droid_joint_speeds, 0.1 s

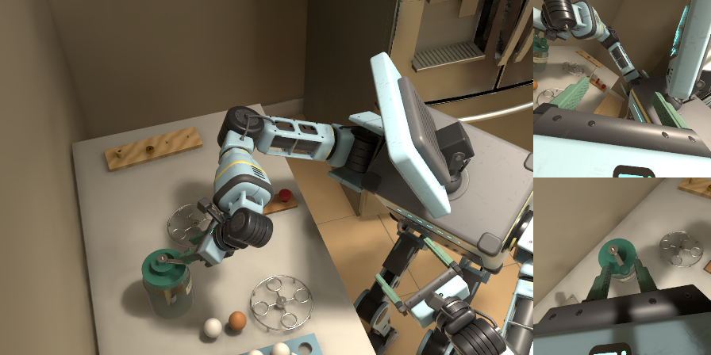R joints 153 44 -108 96 -112 112 112, 584 -390 235, 24 -69 -68, -95 -32 -1, 42. L joints 95 12 -14 105 -60 85 0, 409 44 368, -40 -91 -7, -86 35 36, 110. Torso joints 304. Base. Camera 1109 263 1372, -52 -42 -74, -62 79 -1

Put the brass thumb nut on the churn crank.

[0.05, -0.02, 0.04, -0.03, 0.03, 0.06, -0.05, 0.62, 0.00, 0.00, 0.00, 0.00, 0.00, 0.00, 0.00, 0.00, 0.000, 0.000, 0.000, 0.00]
